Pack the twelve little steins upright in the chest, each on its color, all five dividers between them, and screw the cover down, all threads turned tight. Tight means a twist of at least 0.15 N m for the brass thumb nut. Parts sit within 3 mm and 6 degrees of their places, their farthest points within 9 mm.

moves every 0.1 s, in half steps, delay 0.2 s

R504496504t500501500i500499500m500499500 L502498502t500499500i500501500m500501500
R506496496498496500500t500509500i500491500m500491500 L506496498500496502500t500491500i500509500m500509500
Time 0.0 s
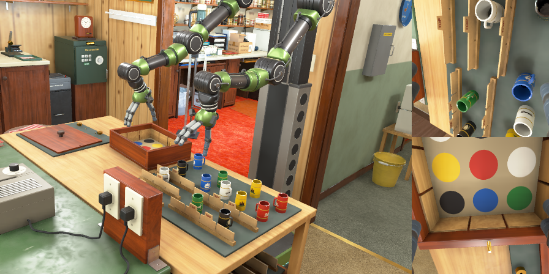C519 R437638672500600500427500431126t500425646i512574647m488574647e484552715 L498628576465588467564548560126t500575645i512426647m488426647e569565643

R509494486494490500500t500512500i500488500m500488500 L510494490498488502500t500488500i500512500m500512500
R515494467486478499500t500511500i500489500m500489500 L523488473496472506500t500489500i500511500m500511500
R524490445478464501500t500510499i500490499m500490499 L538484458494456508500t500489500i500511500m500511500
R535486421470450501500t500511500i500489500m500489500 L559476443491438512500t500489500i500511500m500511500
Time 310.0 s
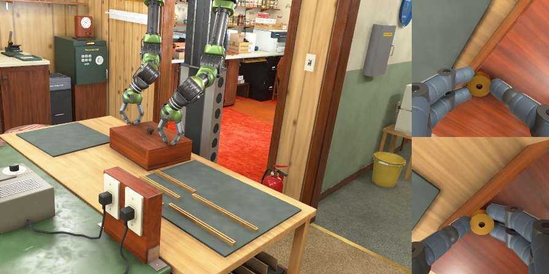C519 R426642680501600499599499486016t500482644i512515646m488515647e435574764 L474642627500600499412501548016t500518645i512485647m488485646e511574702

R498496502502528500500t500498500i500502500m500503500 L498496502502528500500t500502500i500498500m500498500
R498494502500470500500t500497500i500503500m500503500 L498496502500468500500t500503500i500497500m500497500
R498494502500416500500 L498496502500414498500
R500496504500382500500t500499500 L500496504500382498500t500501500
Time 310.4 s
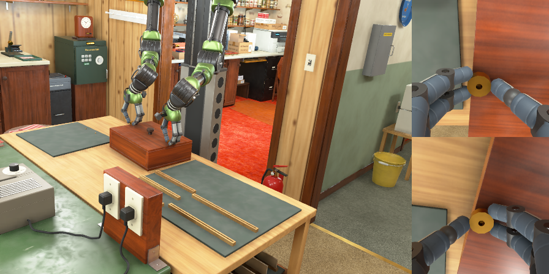C519 R426642680500600500592500460021t500480645i512518646m488518647e435572759 L474642627500600500428500570020t500520645i512483647m488482646e509571697

R500498504500366500500t500501500 L500496504500366500500t500499500
R500498504500360500500 L500496504498362500500t500499500i500498500m500499500
R500498502498360500500 L500498502498360500500t500501500m500498500
R498500502498364502500t500502501i500497500m500495500 L500500500498364500500t500497500i500506499m500503500
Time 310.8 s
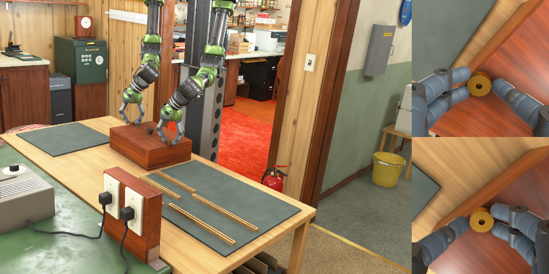C519 R426642680501600501594499535022t500480645i512519646m488519647e434578772 L474642627501600501400501500022t500521645i512481647m488481646e513578710

R498500500496384502500t500498501i500496500 L498500500498382502500t500496500m500504500
R498500500496414502500m500495500 L498500500496414502500t500501500
R498500502498472500500i500499500m500500499 L498500502498472502500t500501500i500501500m500499500
R498500502500532500500t500504499i500498499m500497499 L498500504498532500500t500497499i500502499m500502499
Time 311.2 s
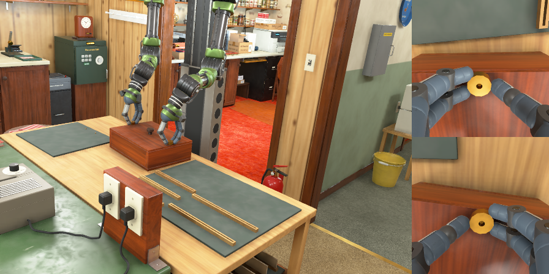C519 R426642680500600500546500589021t500479645i512517647m488516647e431582782 L474642626500600501426500433019t500519645i512484647m488482647e514581720

R498502504500586498500t500509497i500495498m500494497 L498500504500584500500t500492497i500505498m500505498
R498500502500618500500t500511496i500493497m500492497 L498500504500618500500t500491497i500506498m500506498
R498500502500634500500t500508497i500494498 L498498502500634500500
R498498502500640502500t500506498i500496499m500493498 L500498504500640502500t500493498
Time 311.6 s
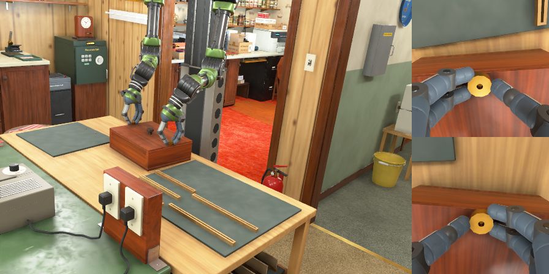C519 R426642680501600500575499566016t500482644i512515646m488515646e433580778 L474642627501600500407501464017t500518644i512485646m488484646e514580716

R498498504500642502500t500506498i500495499 L500498504500642502500i500506498
R498498504500638502500t500505499i500496499m500494499 L500498504502638502500t500496499i500504499m500503499
R498498504502618502500t500502500i500498500m500498500 L498496504502618502500t500499500i500501500m500501500
R498496504502588502500t500499500i500501500m500501500 L498496504502586500500t500501500i500499500m500499500
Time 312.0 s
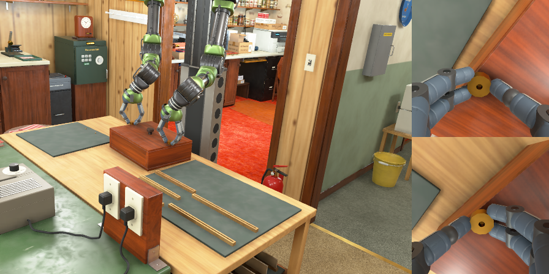C519 R426642680501600499599499486016t500482644i512516646m488515646e435574764 L474642627500600499412501548016t500518645i512485646m488484646e511573702

R498496502502530500500t500498500i500502500m500502500 L498496504500526500500t500502500i500498500m500498500
R498496502502470500500 L498494504500468500500i500498500m500498500
R498496502500416498500 L500494502500416500500
R500496504500382500500t500500499 L500494502500382500500t500499500
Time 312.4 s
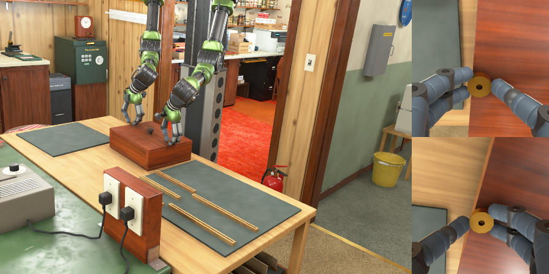C519 R426642680500600500592500460020t500480645i512518646m488517647e435572759 L474642627500600500428500569021t500520645i512483646m488481646e509571698

R500496504500366500500t500501499i500499499 L500496504500366500500t500499500i500498500
R500496504500360502500 L500496504500360500500
R498498502498360502500t500501500 L500498502498360500500
R498500502498364500500t500500502i500498501m500496500 L498500500498364500500t500497500i500504500m500503500
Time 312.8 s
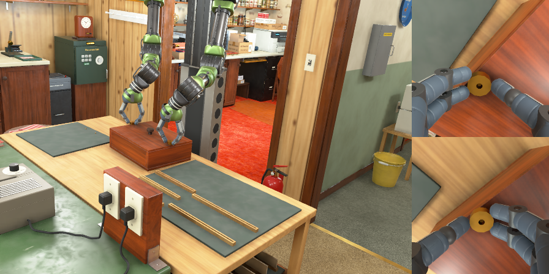C519 R426642680501600501594499535020t500481644i512518646m488517647e434578772 L474641627501600501400501500021t500520645i512481646m488481646e513578710

R498502500498384500500t500496502i500498501m500499500 L498500500498384502500t500501500m500504500
R500502500496414500500t500497501i500497501 L498500500498414502500t500501500i500505500
R500502500496472500500t500502500i500500499m500497499 L498500502498472502500t500499500i500501500m500501500
R498502504498532500500t500507498i500497498m500494498 L498500504498530500500t500495499i500503499m500503499
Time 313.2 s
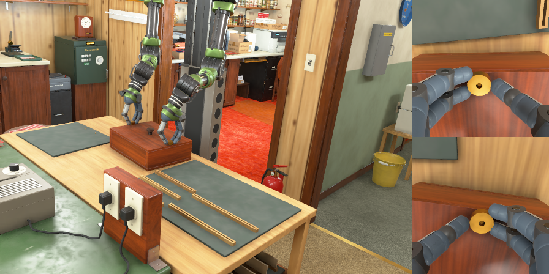C519 R426642680500600501546500589022t500478646i512517647m488517647e431582782 L474642626500600501426501433020t500520645i512484647m488482647e514581720

R498502504500586498500t500510496i500494497m500492497 L498500504500584500500t500491498i500505498m500506498
R498500502500618498500t500508497 L498502502500618500500
R498500502500634500500t500506498i500496499m500493498 L498500502500636500500t500494498i500504498m500503499
R498498502500640502500 L500500504500640502500m500504499
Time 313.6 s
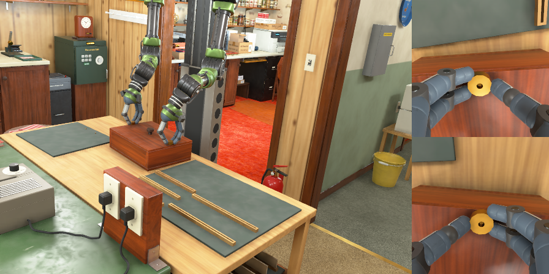C519 R426642680501600500575499566016t500482644i512515645m488515646e433580778 L474642627501600500407501464017t500518645i512485646m488484646e514580716

R498498504500642502500i500496499m500492498 L500498504500642502500t500494498i500505498m500505498
R498498504502638502500t500505499i500496499m500494498 L500498504502638502500t500495499i500504499m500504499
R498498502502618500500t500502500i500499500m500498500 L500498504502618500500t500498500i500501500m500501500
R498498504502586500500t500499500i500501500m500501500 L500498504502586500500t500501500i500499500m500499500
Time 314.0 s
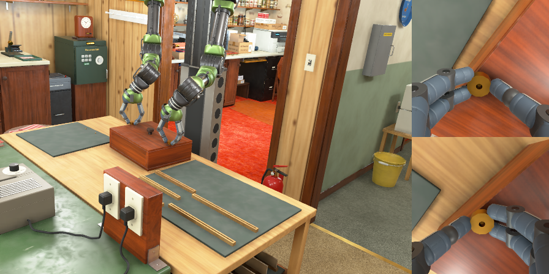C519 R426642680500600499599499485016t500482644i512516645m488515646e435574764 L474642627500600499412501548017t500518645i512485646m488484646e511574702

R498496504502528500500t500498500i500502500m500502500 L498496504502528500500t500502500i500498500m500498500
R498494502502470500500 L498496502502470500500t500502500i500497500m500497500
R500494502500416498500 L500494502500416498500
R502496502500382500500t500501500 L502494504500382498500
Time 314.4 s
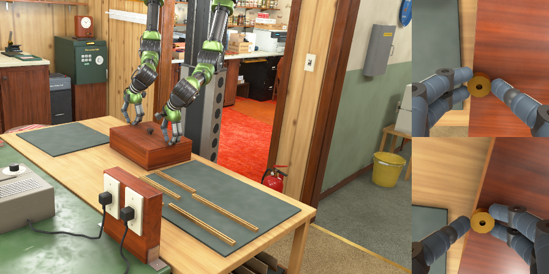C519 R426642680500600500591500460020t500481644i512518646m488517647e435572759 L474642627499600500428500570021t500520645i512483646m488481646e509571697

R500496504500366500500 L500494504500366500500i500498500
R500498504500360502500 L500496504500360500500
R500500502498360500500t500501499 L500498502498360500500
R500502502498364500500t500498501i500497501m500496500 L498502502498364500500t500496500i500504500m500504500
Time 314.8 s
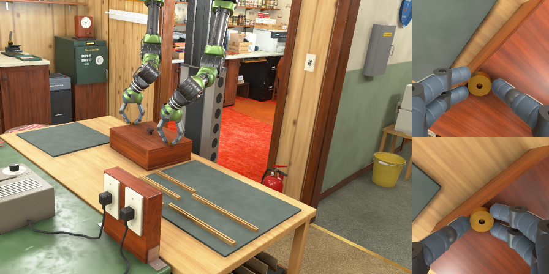C519 R426642680501600501594499535020t500481645i512519646m488518646e434578772 L474641627501600501400501500023t500521645i512480646m488480646e513578710

R498502500496384500500m500499500 L498502500498384502500
R498502500496410500500t500498501i500497501m500501500 L498502500498410502500t500501500i500504500m500504500
R498500500496446500500t500501500i500499500m500498500 L500500502498446502500i500501500m500499500
R500500502498474500500t500505498i500497498m500495498 L498500502498474500500t500496499i500502499m500503499
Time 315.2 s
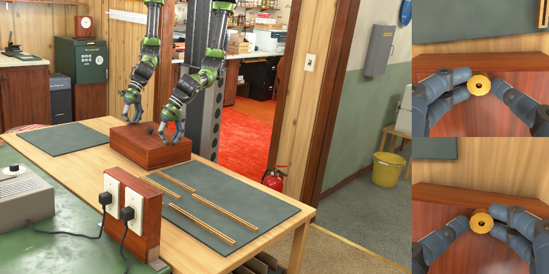C519 R426642680500600500545500589021t500479645i512517647m488517647e431582782 L474642626500600501426501432019t500519646i512483646m488482647e514581720

Rt500509497i500494497m500492497 Lt500491497i500504498m500506498
Rt500508497i500493497m500492497 L498498502t500489497i500506498m500508498
Rt500507498m500492498 Li500506498
R498498502500506500500t500506498 L500498504500506500500i500507498
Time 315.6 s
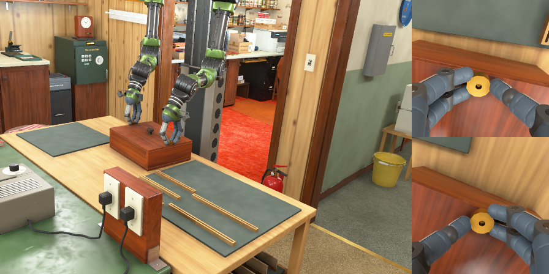C519 R426642680500600499535501594016t500483644i512516646m488516646e431582783 L474642626500600500435500424016t500517645i512484646m488483646e514582721

R498498502500528500500 L500498504500528500500
R498498504500556500500 L500498504500556500500
R498500504502590500500 L500498504500592500500i500506498
R498500504502614500500t500504499i500495499m500493498 L500498504500618500500
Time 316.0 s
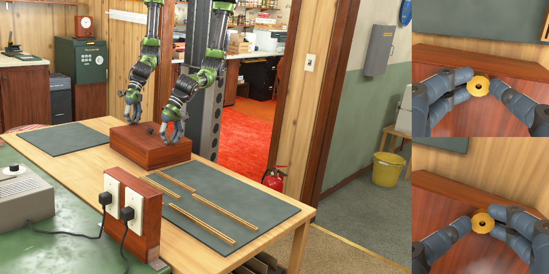C519 R426642680500600500548500588016t500483644i512516646m488516646e432582782 L474642626500600500424500435016t500517645i512484646m488484646e514581720

R498500504500630500500t500503499i500497499m500495498 L498498504500634500500
R498498504500636502500i500496499m500494498 L500498504500640502500
R498498504500636502500t500505499m500493498 L500498504500642502500
R498498504500632502500t500504499m500495499 L500498504502638502500t500494498i500504499m500505498
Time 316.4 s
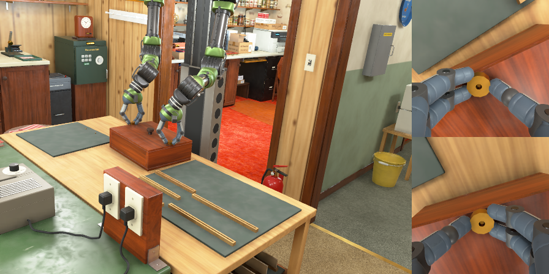C519 R426642680501600500595499531016t500482644i512516646m488516646e434578772 L474642627501600500400501507016t500517645i512485646m488484646e513577709

R498498504500614500500t500501500i500499500m500498500 L500498504502618500500t500498499i500501499m500502499
R498498504500584500500t500499500i500501500m500501500 L500496504502586500500t500501500i500499500m500499500
R498496504502526500500t500498500i500502500m500502500 L500496504502528500500t500502500i500498500m500498500
R500496502502470500500t500498500i500502500 L500494502500470500500t500503500i500497500m500497500
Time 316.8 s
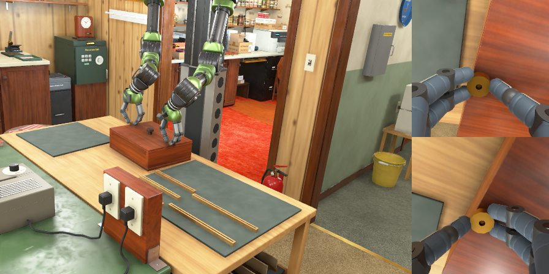C519 R426642680500600499592500461018t500482644i512517647m488516647e435572759 L474642627500600500431500572018t500518645i512484646m488483646e509570697

R500494502500418498500t500498500 L500494502500416498500
R502494502498386498500t500500499m500501500 L500494504500382498500m500498500
R500496504498370500500t500501500 L500494504500366500500i500499500
R500498502498364502500 L500496504500360500500i500499500
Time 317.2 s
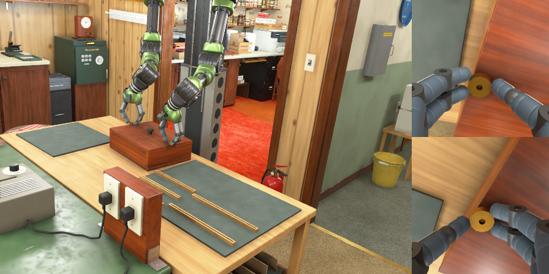C519 R426642680501600500600499497021t500480644i512519647m488518647e435575765 L474642626501600500409501542023t500521645i512481646m488480646e511574703

R500500502498364502500 L500498502498360500500t500501500
R500500500498368502500t500498501i500496500m500495500 L498502502498364500500t500497500i500503501m500504500
R498502500498388500500t500498501i500495500m500494500 L498502500498382502500t500496500m500505500
R498502500498416500500i500495500m500494500 L498502500498414502500i500504500m500505500
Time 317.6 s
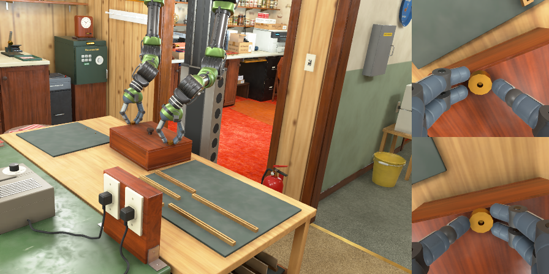C519 R426642680500600501569499572021t500480645i512518647m488518647e433581779 L474642627501600501409501458023t500521645i512481646m488480647e514580717

R498502500498474500500t500501500i500499499m500498499 L498500502498472502500t500502500i500505500m500505500
R498502502498530500500t500505498i500496498m500496498 L500500502498532500500t500499500i500502500m500502500
R498502502500582500500t500509497i500494497m500493497 L500502504500584498500t500495498i500504498m500504498
R498500502500614500500t500509497i500493498m500493497 L498502502500618500500t500490497i500506497m500505497
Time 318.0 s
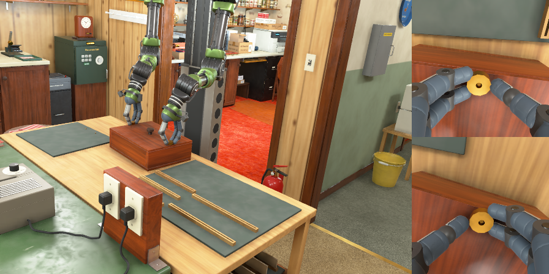C519 R426642680500600500548500588018t500480645i512516646m488515647e432582782 L474642627500600501424500435019t500520645i512484647m488484647e514581720

R496500502500632500500m500493497 L498500502500634500500t500490496i500507497m500506497
R498498502500636502500 L500498502500640502500t500491497
R498498504500638502500 L500498504500642502500
R498498504502634502500t500505498i500495498m500494498 L500498502500638502500t500494499i500505499m500505499
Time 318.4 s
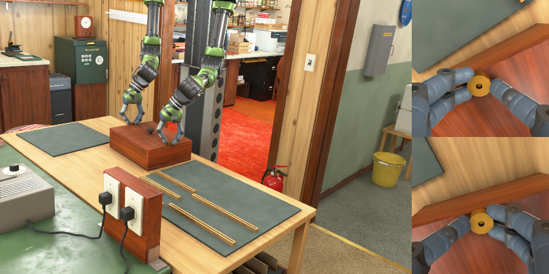C519 R426642680501600500595499531016t500482644i512515646m488515646e434578772 L474642627501600500400501507016t500517644i512485646m488485646e513577709

R498498504502614502500t500502500i500498500m500498500 L498498502502618502500t500498500i500502500m500502500
R498498504502584502500t500499500i500501500m500501500 L498496504502586500500t500501500i500499500m500499500
R498496504502528500500t500498500i500502500m500502500 L498494504502528500500t500502500i500498500m500498500
R498494504502472500500t500498500i500503500m500503500 L498494502500470500500i500498500m500498500
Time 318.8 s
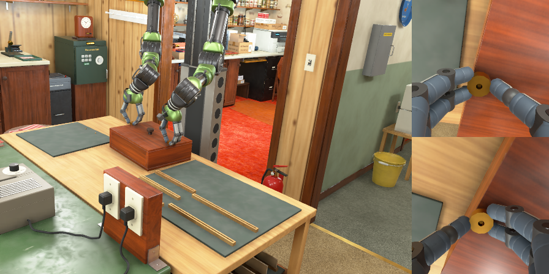C519 R426642680500600499592500462017t500481645i512516646m488515646e435572759 L474642627500600500431500572017t500519645i512484646m488484646e509570697

R498494502500418500500i500502500m500502500 L498494502500416498500
R500494504500386500500t500500499 L500494502500382498500
R500496504500370500500t500501500 L500494504500366500500m500500499
R500496504500366500500 L500496504500360500500
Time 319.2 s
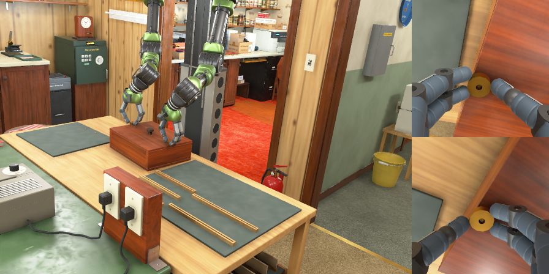C519 R426642680501600500600499497022t500480644i512519647m488518646e435575766 L474642627501600500409501542021t500520645i512482647m488482646e511574703

R500500502498364500500 L500498502498360500500
R498502500498368500500t500501501i500496500m500496500 L500502500498364500500t500497500i500504500m500502501
R498504500496388502500t500498501 L498502500498384502500t500496500i500505500m500502501
R498502500496418502500i500495500m500495500 L498502500496414502500t500501500i500505500m500503501
